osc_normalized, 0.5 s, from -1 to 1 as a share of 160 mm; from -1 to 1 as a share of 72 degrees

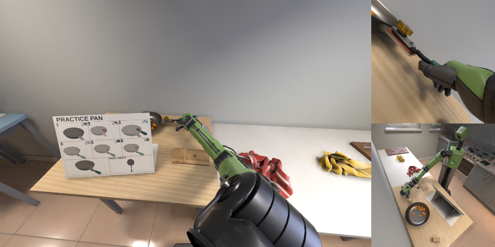R 595 -570 3, 21 -35 -91, 78 -51 37, 0, tips 78 72 84, 22 49 91, 5 49 97, -11 45 89. Base. Head -46 40. Camera 110 -61 590, 54 -55 -64, -71 -70 0

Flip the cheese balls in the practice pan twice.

[0.000, 0.000, 0.000, 0.000, 0.000, 0.000, 1.00, -0.058, 0.057, -0.055, -0.013, -0.045, -0.086, 0.004, -0.062, -0.099, 0.006, -0.051, -0.091, 0.000, 0.000, 0.000, 0.000, 0.000]
